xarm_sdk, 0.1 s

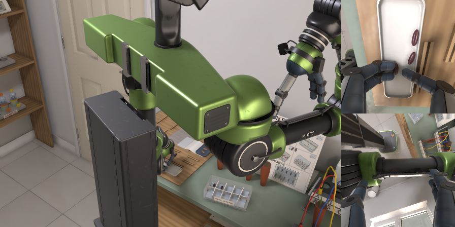R 244 -236 1645, 0 0 -100, 100 0 0, 126, tips 0 -75 146, 12 74 147, -12 74 147. L 341 526 864, 0 0 -100, 96 28 0, 12, tips 0 15 129, 12 -15 131, -12 -14 131. Base. Camera -432 -760 2128, 45 72 -54, 85 -53 0
right.set_servo_cartesian([244.3, -236.2, 1644.8, -179.9, 0.0, 90.0])
right.set_gripper_position(850)
right.move_thumb(0.0, -74.9, 145.6)
right.move_index(11.5, 73.6, 146.7)
right.move_middle(-11.5, 73.6, 146.7)
left.set_servo_cartesian([340.7, 526.4, 863.7, -179.8, 0.1, 106.2])
left.set_gripper_position(83)
left.move_thumb(0.0, 15.3, 129.2)
left.move_index(11.5, -14.5, 130.7)
left.move_middle(-11.5, -13.8, 130.5)
base.move(0.0, 0.0, 0.0)

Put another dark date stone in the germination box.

right.set_servo_cartesian([244.5, -236.0, 1644.8, -179.9, 0.0, 90.0])
left.set_servo_cartesian([340.9, 526.3, 862.8, -179.9, 0.1, 106.2])
left.set_gripper_position(34)
left.move_thumb(0.0, 10.8, 129.2)
left.move_index(11.5, -10.0, 130.7)
left.move_middle(-11.5, -9.3, 130.5)
base.move(0.0, -0.1, 0.0)
